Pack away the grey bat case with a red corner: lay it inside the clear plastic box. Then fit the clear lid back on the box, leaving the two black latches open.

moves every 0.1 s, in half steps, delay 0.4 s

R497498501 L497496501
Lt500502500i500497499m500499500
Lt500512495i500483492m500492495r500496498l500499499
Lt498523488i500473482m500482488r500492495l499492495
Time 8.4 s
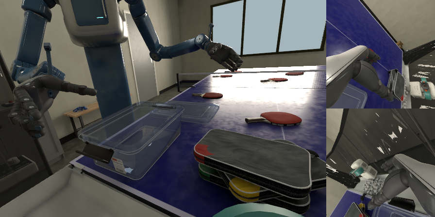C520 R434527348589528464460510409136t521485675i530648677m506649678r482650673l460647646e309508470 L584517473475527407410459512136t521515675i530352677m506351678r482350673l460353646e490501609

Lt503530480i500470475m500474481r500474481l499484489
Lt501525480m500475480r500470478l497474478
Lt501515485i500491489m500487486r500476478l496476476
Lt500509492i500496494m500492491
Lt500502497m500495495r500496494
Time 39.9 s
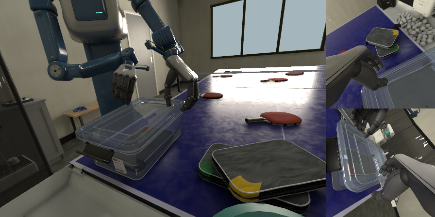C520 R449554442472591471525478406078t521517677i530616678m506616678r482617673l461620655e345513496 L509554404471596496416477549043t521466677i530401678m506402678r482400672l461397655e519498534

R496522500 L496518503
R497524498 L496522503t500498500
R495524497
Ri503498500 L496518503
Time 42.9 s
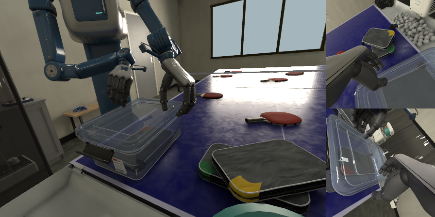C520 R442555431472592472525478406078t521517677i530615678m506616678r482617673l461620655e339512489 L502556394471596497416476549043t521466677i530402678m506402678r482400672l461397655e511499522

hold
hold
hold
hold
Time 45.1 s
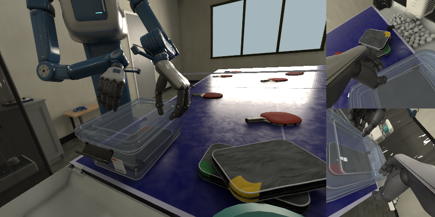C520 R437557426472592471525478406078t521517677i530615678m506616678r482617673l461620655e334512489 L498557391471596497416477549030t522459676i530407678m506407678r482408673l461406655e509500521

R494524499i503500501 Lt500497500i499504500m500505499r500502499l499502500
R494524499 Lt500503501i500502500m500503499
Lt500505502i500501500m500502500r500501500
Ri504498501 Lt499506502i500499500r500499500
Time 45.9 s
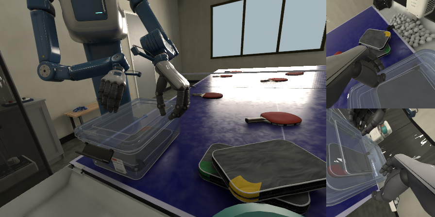C520 R438559426474591467524474407080t521517677i527619677m506616678r482617673l461620655e334512490 L498557391471596496416477549018t522449675i530410677m506410678r482410672l461411655e509500521

R493526501i506494501 Lm500501500
R495530502 Lt500502500m500502500r500500501
R495532502i506493501 Lt500501500i500502499
Ri506492501 L495504502t500499500
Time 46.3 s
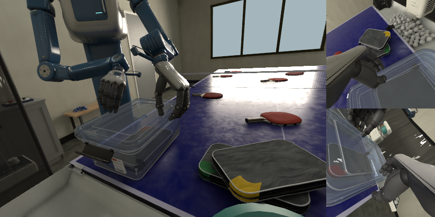C520 R437559426474591467524473407080t521516677i528619678m506616678r482617673l461620655e334512490 L498557391471596497416477549027t521457677i530408679m506408678r482408672l461406655e509500520

R493532501 L495508502t500499500i500503499m500503499
Ri506490501 L495512502r500501499
L495518502
Ri506489501 L495522502i500503499m500503499
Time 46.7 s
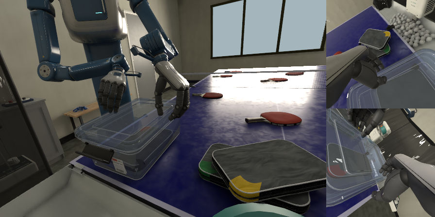C520 R437559426474590466524472407080t521516677i529619678m506616678r482617673l461620655e334512490 L498557391471596496416477549029t521458677i530408678m506408678r482408673l461406655e509500520

Ri504488500 L494524503m500503500e501502503
Li500503500
R495524502i504488500 Lm501503500
Ri503488500 L493520505t501497500
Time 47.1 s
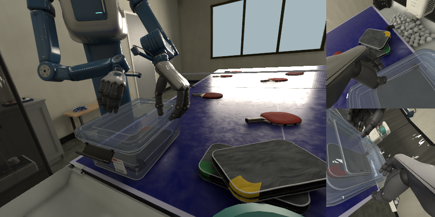C520 R437560426474590466524472407080t521516677i531619678m506616678r482617673l461620655e334512490 L498558391471596497416476549029t521459677i530409678m505408678r482408673l461406655e508500520

Ri503488500
Rt500502500i501493500m500498500r500498500l500498500 Li499502499
R494518503t500505500i499494500m500495500r500495500l500495500e503496490 L493516505t501496499
R494510503i499491500m500495500r500495500l500495500e502496488 L493510505t501495499m500502499
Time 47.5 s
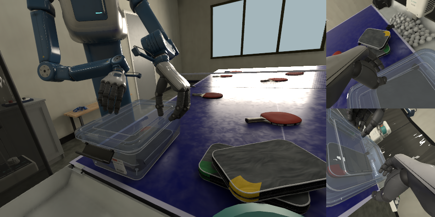C520 R437560426474591466524472407079t521516677i531618678m506616678r482617673l461620655e334512490 L498558391470595497416476549029t521460677i530410678m506409678r482409672l461406655e509500520

R494500499t500504500i500489500m500495500r500495500l500495500 L493504505
R493492496t500504500m500501500r500496500 L493498505t501494499i500501500
R496490491t500501500i501500500m500499500r500498500 L493494505m499502499
R501490487t500509499i500498499m500496499r500499500l500499500 L494492503
R505492482t501519497i500494499m500492499 L495492504
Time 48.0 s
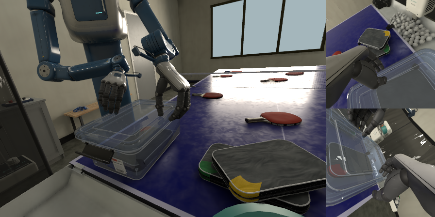C520 R438560426474591467524474407074t521520677i529619678m506612678r482613673l461615655e334512489 L498558391470595497416475549029t521460677i529410678m506410678r482409672l461406655e509500520

R505494482t502526495i500487498m500491498 L495494504t500502501i501501500
R504496484t500495501i500497501m500501501 L494498506t499503501
R506494485t502490502i500502501 L491498509
R505490491t503489501m500505501 L491494509m501504499
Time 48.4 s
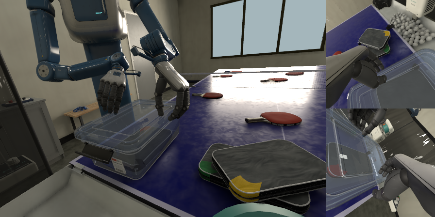C520 R437559424472591471525477406066t522524676i530614678m506610678r482609673l461612655e334511487 L497558391471596497416476549024t522455676i529410678m505410678r482409672l461406655e509500521

R501486498t505496500 L493488505t500501500i500504499
R501484503 L494484503
R501482503t505504500 L495482502
Rt504506500 Li499504499m500505499
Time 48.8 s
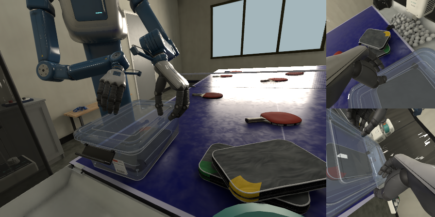C520 R439558420472592471525478406063t518523677i530608678m506607678r482609673l461612655e336511485 L497557392471596496416477549028t521457677i530408679m505408678r482408672l461406655e509500522

Rt504507500 L496494503i499503499m500505498
R500496500t504508500 Li500499500
Rt504509500 Lm500505498
Rt504506500i500503500m500504500r500503500l500504500 L497500501t500501500i500496501m500503499r500499500l500499500
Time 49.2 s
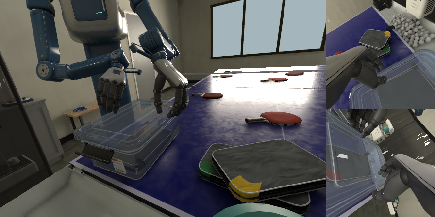C520 R439556420472592471525478406069t520518677i530608678m506608678r482609673l461612655e336511485 L497555392471596496416477549027t521458677i530410678m506408678r482409672l461406655e510500521

R494498503t504502500i500507500m500507500r500507500l500507500 L504500497t500505500i500494501m500499499r500495500l500495500
R487496507t504497500i500510500m500510500r500510500l500509500 L510496494t500508500i500491500m500494499r500492500l500492500
R483486509t503492499i500511500m500510500r500511500l500510500 L513482493t500510500i500490500m500490499r500490500l500490500
R483468509t499487499i500511500m500511500r500511500l501506500e488498493 L513460493t500511500i500489500m500487501r500490500l500490500
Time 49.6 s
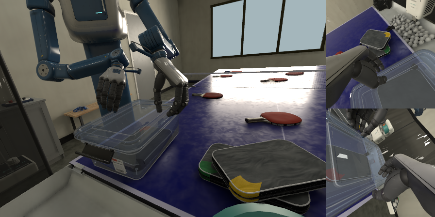C520 R439555420472592472525479406068t521520677i530609678m506609678r482610673l461613655e336511485 L497554392471596496416477549027t521458677i530410678m506409678r482408672l461405655e510500521

R484442507497500496500t497487500i500510500m500511500r500510500l501505499e486496488 L513436498495500497500t500511500i500489500m500487501r500489500l500489500
R487424502496498491500t497488500i500510500m500511500r500510500l500508497e483496486 L519422503490498492500t500511500i500489500m500488501r500489500l500490500
R489430496493496480500t498489500i500510500m500510500r500510500l500510496e466496491 L526430510482498483500t500511500i500490500m500489501r500489500l501492500
R490446490488496473500t499489500i500511500m500510500r500511500l500510496e450496495 L533448514475496479500t500511500i500490500m500489500r500490500l500491500
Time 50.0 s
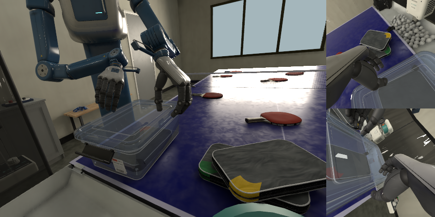C520 R436553422472592471525478406089t524512676i530623678m506622678r482623673l461625655e334511486 L499551390471596497416476549049t521469677i530398678m506399677r482397673l461394655e511499520

R489460487486494467500t500489500i500510500m500510500r500511500l500508497 L539462517470496476500t500511500i500489500m500489500r500490500l500490500
R490464485485494464500t500490499m500511500r500511500l500508497 L541464516468494475500t500511500i500489500m500489500r500489500l500489499
R491466483485492464500t500492499i500505500m500510500r500509500l499508496 L539466517468494475500t500511500i500489500m500490500r500489500l500491498e518498558
R491466483485492464500t500495499i500506499m500506500 L537466516468494475500t500511500i500490500m500490500r500489500l500491497
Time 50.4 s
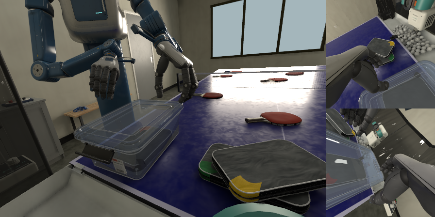C520 R435541421482593467525472407115t521498677i530635678m506635678r482635673l461634652e329510484 L504539391479597488414488550074t521481677i530386678m506386678r482384673l461383655e515498522

R491464483484492464500 L540466515469496474500t500511500i500490500m500489500r500490500l500491496
R491466483484494464500 L540468515471496475500t500511500i500490500m500489500r500490500l500491496
R492468486484494466500e447486500 L538470514470494476500t501510500i500494501m500489500r500490500l499490495
R492474489487494470500 L533474514472494480500t501510499i500490499m500490500r500490500l499491495
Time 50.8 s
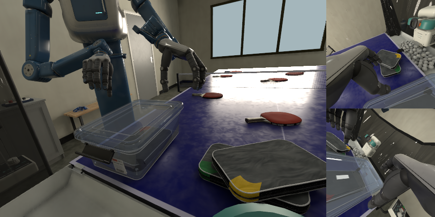C520 R435532416508590457520456412136t521485675i530647678m506649678r482650673l460646647e313508485 L515530393498593463412516546106t521497677i530369678m506370678r482368673l461367653e520497538

R495480493491494479500 L524482511479496484500t500509497i500490497m500490498r500489499l500494497
R497488494494496485500 L515488506487498490500t500513495i500488495m500490496r500489497l499488493
L505494503494500494500t500512495i500487494m500489495r500489495l500489494
Lt500512493i500488493m500489494r500491494l499487491
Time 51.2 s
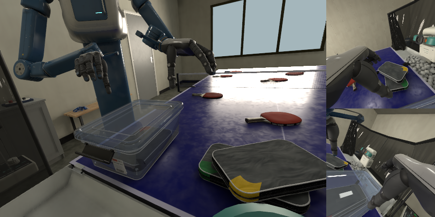C520 R435525413530581449512444418136t521484675i530647678m506649678r482650673l460647646e301506486 L524524394514583446416539537134t522511677i530357679m505355678r482355673l461359649e520498548

L498498503498500499500t499509493i500489492m500489493r501492494l500489492
Lt496509493i500490492m500489492r501493493l499489492
Lt500511493i500490491m500489491r500492493l499491492
L497496501t501511492i500490491m500490491r500492493l498490490
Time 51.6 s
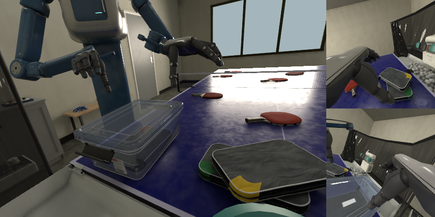C520 R435524412536577448510441420136t521484675i530647678m506649678r482650673l460647646e299505487 L526522395518579442418545535136t522524671i530343673m505343674r482342669l461348643e520498550

Lt502510491i500489490m500490490r500492492l498490490
Lt501509491i500489490m500490490r500488489l497490488
Lt500509492i500491490m500490490r500491492l497491489
Lt500507494r500490491
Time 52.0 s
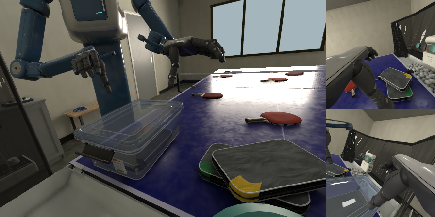C520 R435524412536577448510441420136t521484675i530647678m506649678r482650673l460647646e299505487 L526522395518579441417545534136t520540661i530328660m505327661r482331659l459332629e520498551

Lr500493494
hold
hold
hold
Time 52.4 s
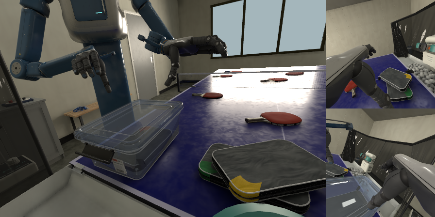C520 R435524412536577448510441420136t521484675i530647678m506649678r482650673l460647646e299505487 L526522395518579441417545534136t521552650i530316648m505315649r482319647l456320615e520498551

hold
hold
hold
hold
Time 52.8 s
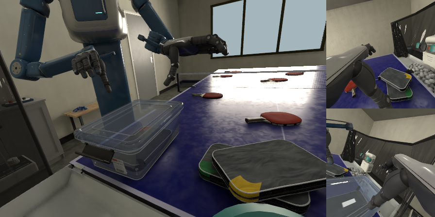C520 R435524412536577448510441420136t521484675i530647678m506649678r482650673l460647646e299505487 L526522395518579441417545534136t521553649i530316647m505314648r482314643l455320615e520498551

hold
hold
hold
hold
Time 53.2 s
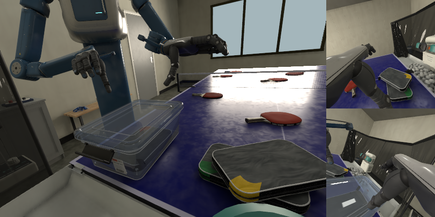C520 R435524412536577448510441420136t521484675i530647678m506649678r482650673l460647646e299505487 L526522395518579441417545534136t521553649i530316647m505314648r482314643l455320615e520498551

hold
hold
hold
hold
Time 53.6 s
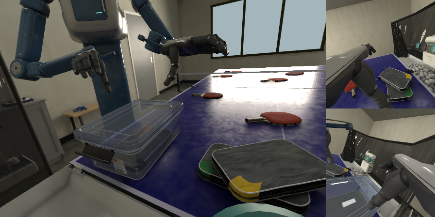C520 R435524412536577448510441420136t521484675i530647678m506649678r482650673l460647646e299505487 L526522395518579441417545534136t521553649i530316647m505314648r482314643l455320615e520498551

done
